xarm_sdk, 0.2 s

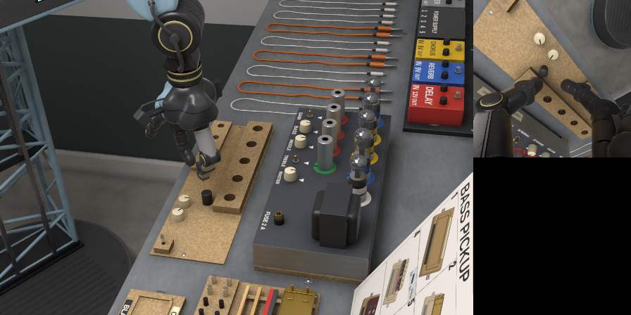R 642 133 79, 0 0 -100, -98 19 0, 27, tips 0 -26 176, 30 124 157, 0 24 178, -30 123 159. Camera 1507 -495 867, -62 52 -59, 68 73 -7
arm.set_servo_cartesian([641.9, 133.5, 79.2, -179.9, 0.2, -101.0])
arm.set_gripper_position(150)
arm.move_thumb(0.0, -26.3, 175.6)
arm.move_index(30.3, 124.2, 156.9)
arm.move_middle(0.0, 23.8, 177.7)
arm.move_ring(-30.3, 122.8, 158.7)

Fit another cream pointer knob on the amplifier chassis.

arm.set_servo_cartesian([635.4, 102.4, 58.1, -179.9, 0.2, -97.5])
arm.set_gripper_position(152)
arm.move_thumb(0.0, -26.5, 175.5)
arm.move_index(30.3, 123.9, 157.2)
arm.move_middle(0.0, 23.3, 177.8)
arm.move_ring(-30.3, 125.4, 156.2)
